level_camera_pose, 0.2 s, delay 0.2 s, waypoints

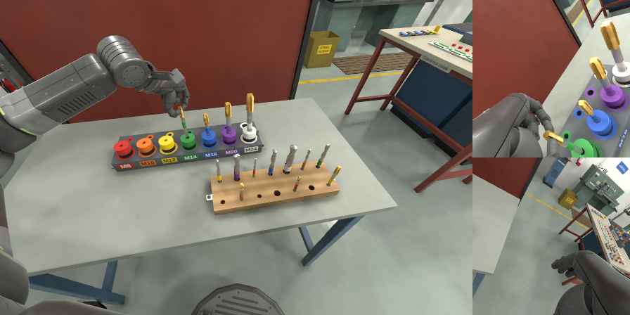R 556 175 138, 0 100 0, 18 0 98, 96, tips 15 -12 123, 21 106 124, 4 106 125, -13 107 122, -28 104 102. L -171 350 492, 1 100 4, -32 4 -95, 2, tips 18 -34 106, 19 -57 108, 7 -45 63, -10 -42 56, -22 -41 51. Base. Head 11 46. Camera 529, -1 75 66, 100 1 0
R639544284500600500518500598096t500500500i500500500m500500500r500500500l500500500 L457587373501600504468504405002t500500500i500500500m500500500r500500500l500500500 B500500500 E500500

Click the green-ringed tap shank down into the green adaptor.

R639544285500600500518500598096 L457593373501600505467505406000t501486492i502514490l501501500
